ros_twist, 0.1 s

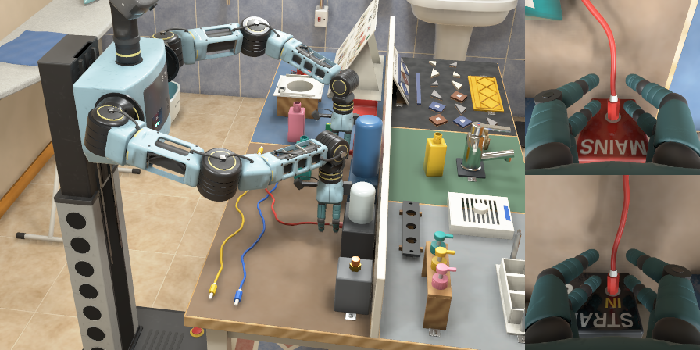R 567 -79 52, 2 1 -100, -3 100 1, 30, tips 18 -23 131, 19 23 131, -19 23 131, -19 -23 131. L 568 302 50, 0 -1 -100, -1 100 -1, 29, tips 19 22 131, 19 -23 131, -19 -23 131, -19 23 131. Base. Camera 650 -1604 1136, -14 84 -53, 99 17 0

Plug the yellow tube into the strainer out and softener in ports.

right_twist: {linear: {x: -0.082, y: -0.053, z: 0.093}, angular: {x: 0.02, y: 0.00, z: -0.53}}
right_gripper: {position: 0.028}
right_thumb: {thumb_x: 0.000, thumb_y: 0.000, thumb_z: 0.000}
right_index: {index_x: 0.000, index_y: 0.000, index_z: 0.000}
right_middle: {middle_x: 0.000, middle_y: 0.000, middle_z: 0.000}
right_ring: {ring_x: 0.000, ring_y: 0.000, ring_z: 0.000}
left_twist: {linear: {x: -0.066, y: 0.016, z: 0.102}, angular: {x: 0.00, y: 0.00, z: 0.51}}
left_gripper: {position: 0.028}
left_thumb: {thumb_x: 0.000, thumb_y: 0.000, thumb_z: 0.000}
left_index: {index_x: 0.000, index_y: 0.000, index_z: 0.000}
left_middle: {middle_x: 0.000, middle_y: 0.000, middle_z: 0.000}
left_ring: {ring_x: 0.000, ring_y: 0.000, ring_z: 0.000}
cmd_vel: {linear: {x: 0.000, y: 0.000}, angular: {z: 0.00}}
